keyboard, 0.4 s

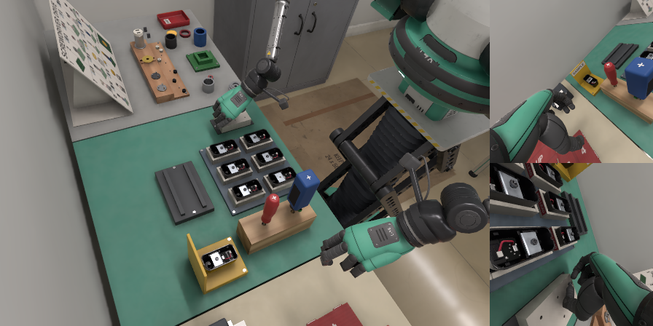R 19 773 727, -33 91 24, -60 -1 -80, 6, tips 17 32 106, 18 62 108, 7 44 74, -10 40 66, -22 39 60. L 258 582 233, 0 100 3, 98 0 20, 54, tips 15 -12 124, 23 -81 125, 6 -81 126, -10 -40 66, -21 -40 59. Base. Camera 1584, 9 80 59, 99 -11 0

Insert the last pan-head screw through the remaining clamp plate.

R> x6 thumb 0 4 0 index 0 -7 0
